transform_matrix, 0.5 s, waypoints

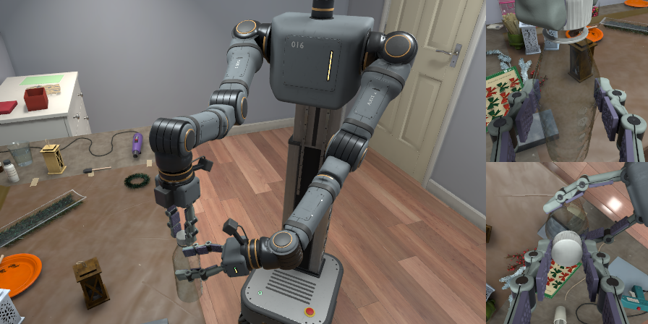R 656 -111 303, 0 -1 -100, 18 98 -1, 30. L 655 -110 210, 33 -91 -26, -94 -35 1, 56. Camera 1093 231 807, -78 -36 -52, -42 91 0
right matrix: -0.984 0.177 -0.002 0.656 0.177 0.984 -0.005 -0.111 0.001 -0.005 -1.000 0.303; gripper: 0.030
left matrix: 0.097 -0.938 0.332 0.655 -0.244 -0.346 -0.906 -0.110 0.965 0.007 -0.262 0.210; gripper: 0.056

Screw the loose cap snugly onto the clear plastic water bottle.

right matrix: -0.593 0.805 -0.006 0.656 0.805 0.593 0.001 -0.111 0.004 -0.004 -1.000 0.301; gripper: 0.000
left matrix: 0.093 -0.938 0.334 0.655 -0.244 -0.347 -0.906 -0.110 0.965 0.003 -0.261 0.209; gripper: 0.053
